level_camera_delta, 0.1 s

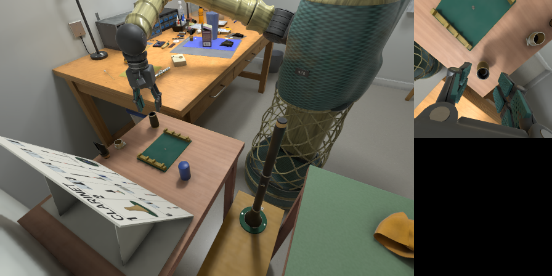R -233 414 621, -1 100 0, -100 -1 2, 55. Base. Camera 1369, -2 69 72, 100 4 0

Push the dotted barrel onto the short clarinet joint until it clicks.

R500505500 B500500500
